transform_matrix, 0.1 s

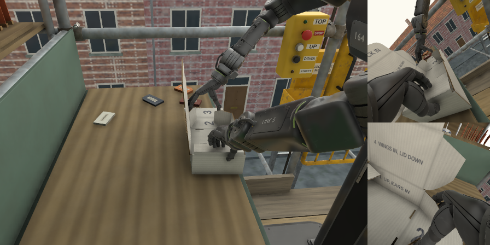R 439 -280 75, 2 37 -93, 100 -8 -1, 81, tips 11 -13 101, 17 95 101, 3 91 103, -11 88 102, -24 87 86. L 424 -36 93, 4 -18 -98, -17 97 -18, 38, tips 13 -14 104, 18 -63 105, 4 -67 105, -10 -63 102, -23 -65 92. Base. Camera 605 507 559, -10 -83 -56, -99 11 1
right matrix: 0.072 0.997 0.022 0.439 0.926 -0.075 0.371 -0.280 0.372 -0.006 -0.928 0.075; gripper: 0.081; thumb: 0.011 -0.013 0.101; index: 0.017 0.095 0.101; middle: 0.003 0.091 0.103; ring: -0.011 0.088 0.102; little: -0.024 0.087 0.086
left matrix: -0.984 -0.170 0.044 0.424 -0.175 0.968 -0.179 -0.036 -0.012 -0.184 -0.983 0.093; gripper: 0.038; thumb: 0.013 -0.014 0.104; index: 0.018 -0.063 0.105; middle: 0.004 -0.067 0.105; ring: -0.010 -0.063 0.102; little: -0.023 -0.065 0.092
base: 0.000 0.000 0.000

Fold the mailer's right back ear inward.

right matrix: 0.071 0.997 0.021 0.439 0.926 -0.074 0.371 -0.280 0.371 -0.007 -0.928 0.075; thumb: 0.012 -0.004 0.103; index: 0.018 0.088 0.104; middle: 0.003 0.086 0.105; ring: -0.011 0.085 0.102; little: -0.024 0.085 0.087
left matrix: -0.984 -0.173 0.035 0.423 -0.176 0.963 -0.205 -0.036 0.001 -0.208 -0.978 0.094; gripper: 0.033; thumb: 0.013 -0.017 0.104; middle: 0.004 -0.065 0.105; ring: -0.010 -0.060 0.102; little: -0.023 -0.062 0.092
